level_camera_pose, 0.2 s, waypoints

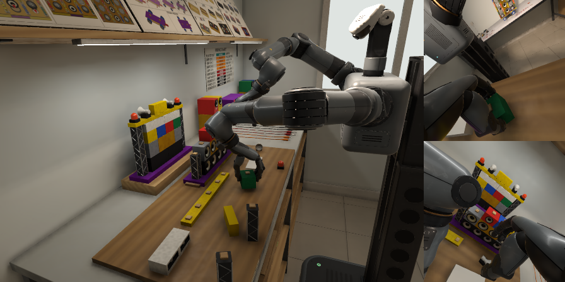R 114 280 983, 0 100 0, -90 0 44, 63, tips 17 7 124, 27 86 125, 6 87 125, -16 87 121. L 110 444 834, -1 100 0, -100 -1 -2, 45, tips 17 -15 124, 26 -76 125, 6 -76 125, -15 -76 121. Base. Camera 508, -2 34 94, 100 5 0
R529570496500600500410500544063t500500500i500500500m500500500r500500500 L528611458499600500400499498045t500500500i500500500m500500500r500500500 B500500500

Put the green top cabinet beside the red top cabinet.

R529570496500600500410500544064i500501500 L527612458499600500400499500030t501481498i499510498m500507499r500502500
